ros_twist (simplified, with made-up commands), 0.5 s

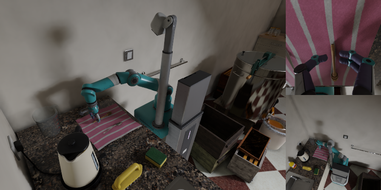R 192 486 15, 0 -7 -100, 100 0 0, 24, tips 0 -20 108, 10 19 109, -10 19 109. Camera -572 801 744, 61 -57 -56, -66 -75 4

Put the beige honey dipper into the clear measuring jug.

twist: {linear: {x: 0.000, y: 0.000, z: -0.023}, angular: {x: 0.00, y: 0.00, z: 0.00}}
gripper: {position: 0.024}
thumb: {thumb_x: 0.000, thumb_y: 0.000, thumb_z: 0.000}
index: {index_x: 0.000, index_y: 0.000, index_z: 0.000}
middle: {middle_x: 0.000, middle_y: 0.000, middle_z: 0.000}
